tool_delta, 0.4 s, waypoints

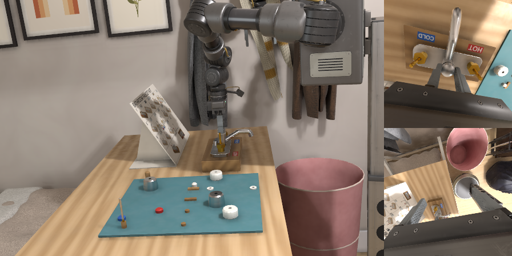R 290 165 1919, 0 100 0, 99 0 -14, 110. L 69 451 1599, 0 100 0, -14 0 -99, 30. Base. Camera 575, -3 26 96, 99 10 0

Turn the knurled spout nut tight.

R501500500 L500500500500500523491 B500500500
